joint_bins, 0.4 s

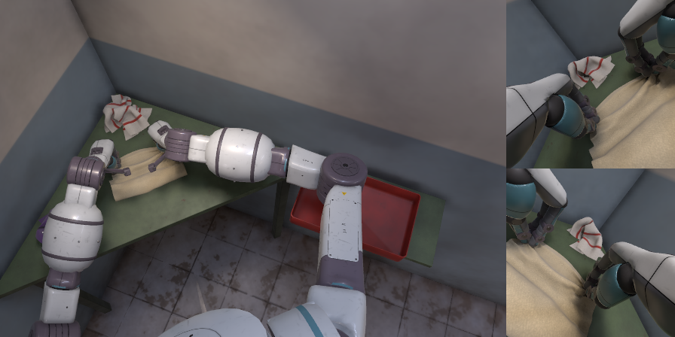R joints 90 36 -78 94 35 -60 53, 845 -75 25, 10 0 -100, 98 20 9, 0, tips 21 59 150, 31 69 154, 6 65 152. L joints 64 21 -33 93 22 -77 23, 845 99 25, 4 0 -100, -98 18 -4, 0, tips 21 -53 153, 33 -62 155, 6 -59 153. Torso joints 452. Base. Camera 111 -87 1286, 40 -16 -90, -38 -92 0

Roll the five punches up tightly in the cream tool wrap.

129 130 130 133 127 126 130 0 128 128 128 128 128 128 128 127 128 128 129 129 134 126 126 129 0 128 128 128 128 127 129 128 128 128 128 128 128 128
